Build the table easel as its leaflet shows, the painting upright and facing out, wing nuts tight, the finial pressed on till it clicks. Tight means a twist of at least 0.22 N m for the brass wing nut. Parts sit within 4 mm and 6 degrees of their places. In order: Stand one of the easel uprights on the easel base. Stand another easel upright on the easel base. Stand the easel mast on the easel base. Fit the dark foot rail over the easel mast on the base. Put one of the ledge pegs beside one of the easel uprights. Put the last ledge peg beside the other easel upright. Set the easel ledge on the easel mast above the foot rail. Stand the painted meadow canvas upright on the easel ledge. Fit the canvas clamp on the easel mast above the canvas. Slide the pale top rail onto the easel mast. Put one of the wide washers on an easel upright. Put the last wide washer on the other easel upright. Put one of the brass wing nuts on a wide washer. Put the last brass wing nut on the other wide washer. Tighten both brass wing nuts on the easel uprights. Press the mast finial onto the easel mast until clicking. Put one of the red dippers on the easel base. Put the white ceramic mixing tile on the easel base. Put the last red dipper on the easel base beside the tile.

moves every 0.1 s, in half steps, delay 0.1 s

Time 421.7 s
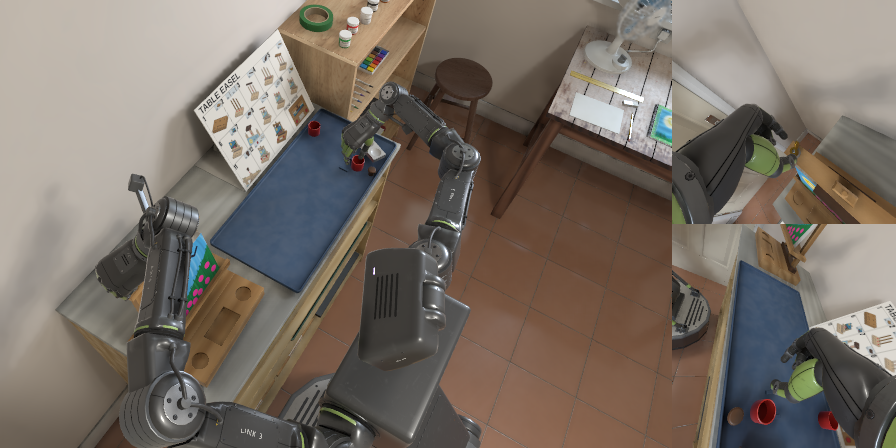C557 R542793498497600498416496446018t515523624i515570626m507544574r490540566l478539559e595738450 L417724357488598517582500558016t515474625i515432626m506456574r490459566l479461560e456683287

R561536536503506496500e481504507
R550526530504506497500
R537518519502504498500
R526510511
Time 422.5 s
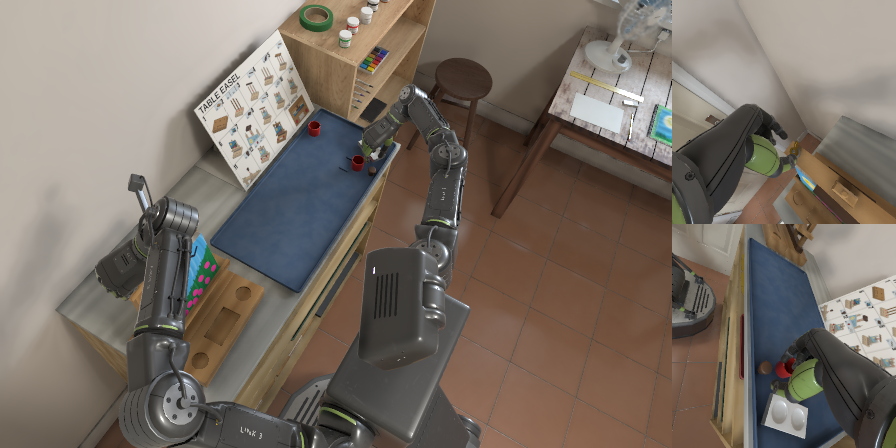C557 R555801506499600499414499450018t515523624i515570626m507544574r490540566l478539559e590740451 L417725357488598517582500558016t515474625i515432626m506456574r490459566l479461560e456683287

hold
hold
hold
R497496494
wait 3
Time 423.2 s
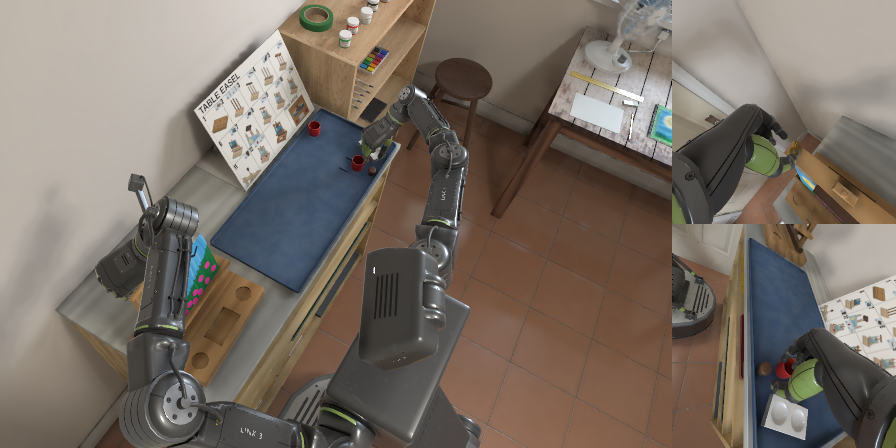C557 R555801506499600499413499450018t515523624i515570626m507544574r490540566l478539559e591740451 L417725357488598517582500558016t515474625i515432626m506456574r490459566l479461560e456683287

R499510490
R498522482502500500500
R499530478502498498500
R499532480
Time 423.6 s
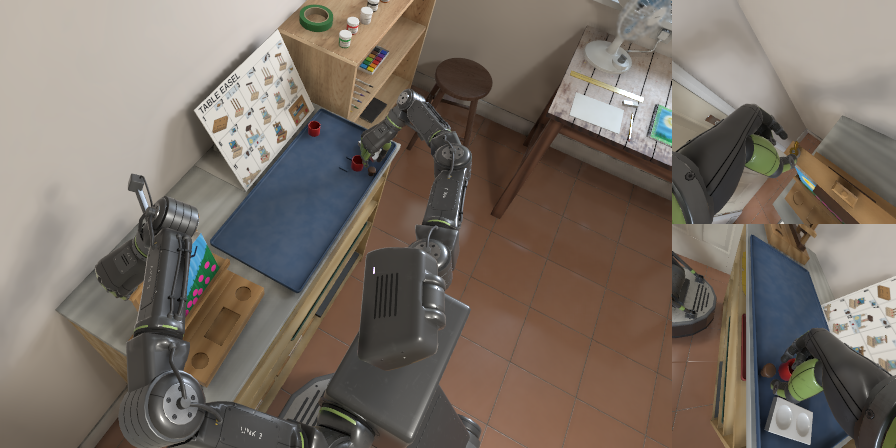C557 R555806504500600500414500449018t515523624i515570626m507544574r490540566l478539559e594740450 L417725357488598517582500558016t515474625i515432626m506456574r490459566l479461560e456683287

R500528488
R501520494
R499510496
hold
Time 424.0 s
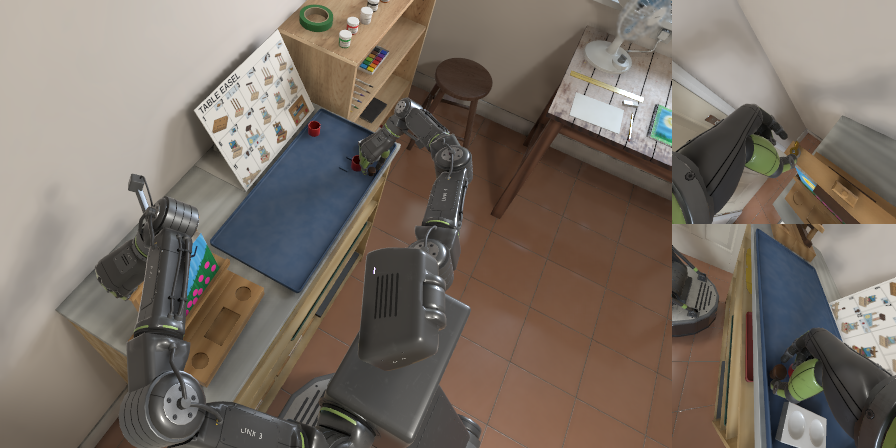C557 R555811502500600500414500449018t515523624i515570626m507544574r490540566l478539559e594741450 L417725357488598517582500558016t515474625i515432626m506456574r490459566l479461560e456683287

hold
Rt500506500i500494500
hold
Rt500505500i500494500
Ri500496500
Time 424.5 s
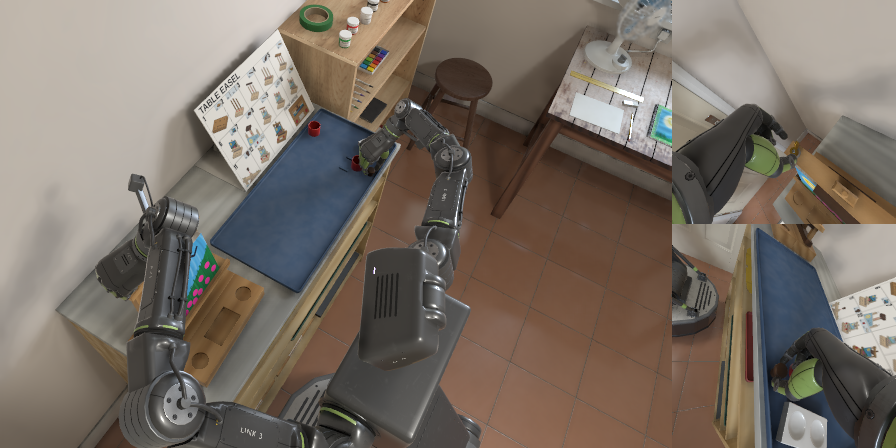C557 R555811502500600500414500449012t515528625i515566626m507544574r490540566l478539559e594741450 L417725357488598517582500558016t515474625i515432626m506456574r490459566l479461560e456683287

Rt500505498i501494498
Rt501511497i502489497m500500497r500500497l501500498
Rt501515495i502486495
R499486496m500500497r500500497l501501497
R499470496t501514496i502486496m500500497r500500497
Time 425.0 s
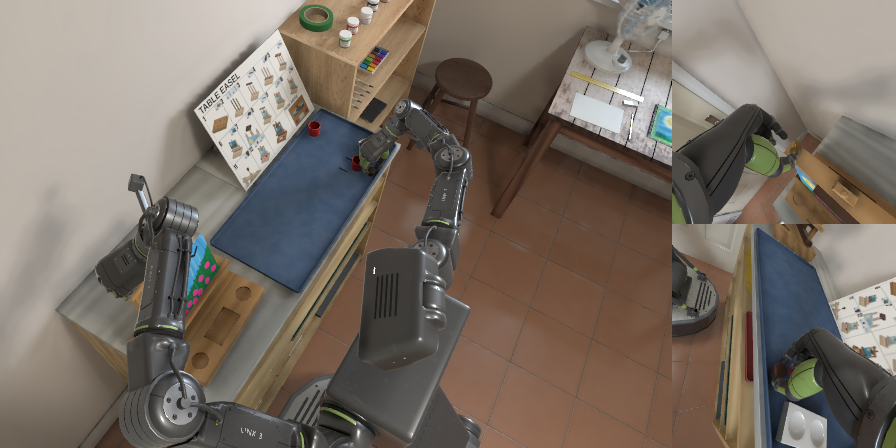C557 R554811502500600500414500449010t515529624i515564625m507544571r490540563l479539557e594741450 L417725357488598517582500558016t515474625i515432626m506456574r490459566l479461560e456683287

R502458498m500500497l501500498
R502454498m500500497r500500497l500500498
R499460496
R499470496m500500497r500501497l500500498
